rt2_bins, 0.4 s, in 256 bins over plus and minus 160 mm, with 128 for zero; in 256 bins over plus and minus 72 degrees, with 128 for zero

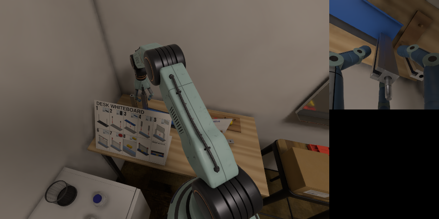R 613 -184 167, 0 0 -100, 87 50 0, 49, tips 0 -33 147, 28 16 147, -28 16 147. Base. Camera 28 158 805, 50 -44 -75, -66 -75 0

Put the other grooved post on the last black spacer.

0 128 128 137 128 128 128 164 128 128 128 128 128 128 128 128 128 128 128 128
